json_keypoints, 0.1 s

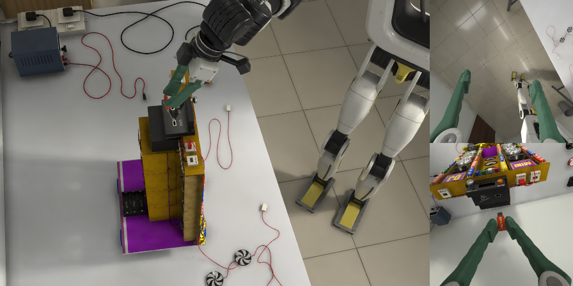R 775 -396 622, 29 -32 -90, 76 65 1, 16. L 567 477 788, 4 0 -100, 0 -100 0, 124. Camera 1373 30 1580, -48 -25 -84, -53 85 5
{"right": {"points": [740.2, -356.9, 730.0, 761.2, -407.4, 621.7, 788.8, -383.8, 622.1]}, "left": {"points": [561.9, 477.3, 907.8, 566.9, 405.4, 787.9, 566.8, 549.4, 788.0]}}

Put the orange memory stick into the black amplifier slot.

{"right": {"points": [731.6, -355.9, 715.8, 762.3, -398.1, 607.3, 777.8, -384.8, 608.4]}, "left": {"points": [561.8, 477.1, 907.7, 566.8, 405.2, 787.8, 566.6, 549.2, 787.9]}}
